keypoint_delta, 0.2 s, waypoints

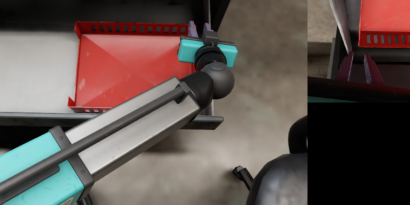R 136 758 431, 0 61 79, -99 -11 8, 30. Camera 869, 2 96 28, 100 -2 0

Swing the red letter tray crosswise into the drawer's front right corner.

R501508511495500501494504495
